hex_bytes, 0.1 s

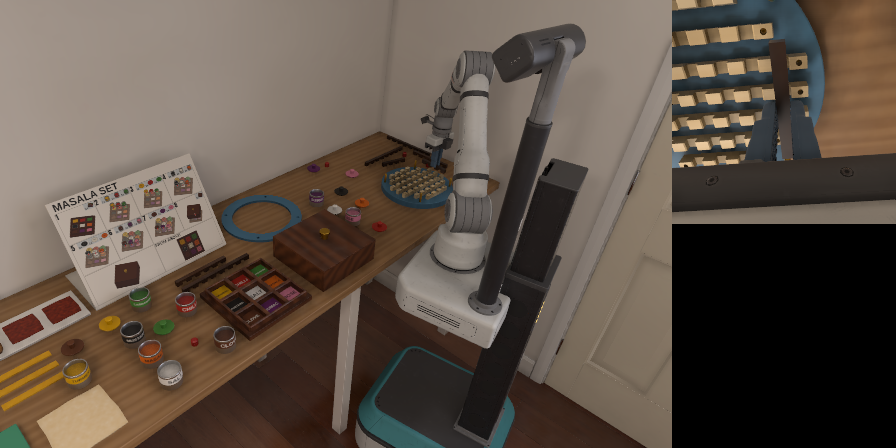R 421 913 1706, -1 100 0, 74 0 67, 11. Base. Camera 1859, 3 58 81, 100 -5 0

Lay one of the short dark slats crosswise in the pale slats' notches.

7F880884D800800800FF0800800800
